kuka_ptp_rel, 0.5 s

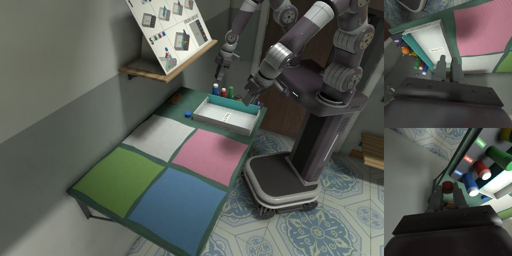R joints 8 28 -3 129 18 11 -27, 440 -230 112, 27 2 -96, -3 100 1, 26. L joints 12 13 9 110 30 47 -96, 441 188 216, 16 -34 -93, 90 45 -1, 15. Torso joints 664. Base. Camera 794 890 704, -13 -76 -64, -98 18 -1

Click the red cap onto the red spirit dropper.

R: PTP_REL {A1 -6.39, A2 -2.29, A3 -1.04, A4 1.94, A5 -26.61, A6 3.58, A7 46.53}
R: GRIP(0.0)
